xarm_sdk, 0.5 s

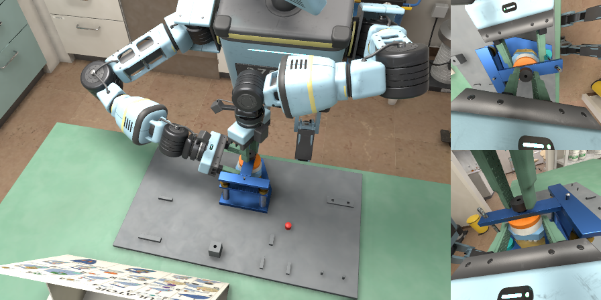R 401 -39 986, 0 96 -27, 100 0 0, 64. L 402 -32 1041, 2 0 -100, -90 43 -2, 26. Base. Camera 1042 96 1843, -61 -18 -77, -23 97 -5
right.set_servo_cartesian([401.4, -38.5, 986.5, -180.0, -74.1, 89.9])
right.set_gripper_position(492)
left.set_servo_cartesian([402.4, -32.2, 1041.1, -178.9, 0.6, -115.4])
left.set_gripper_position(202)
base.move(0.0, 0.0, 0.0)

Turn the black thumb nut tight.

right.set_servo_cartesian([401.1, -38.5, 986.5, -180.0, -74.0, 89.8])
right.set_gripper_position(439)
left.set_servo_cartesian([402.5, -32.2, 1040.1, -180.1, 1.1, -182.7])
left.set_gripper_position(0)
